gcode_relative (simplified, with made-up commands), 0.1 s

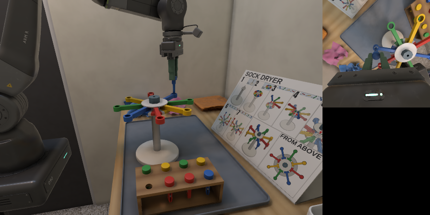R 601 87 273, 0 0 -100, -50 -87 0, 22. Base. Camera 461 -539 396, 13 92 -36, 99 -16 -4

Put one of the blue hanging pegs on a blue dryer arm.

G91 G1 X0.4 Y0.2 Z-11.6 A0.0 B0.0 C0.0 S0.0
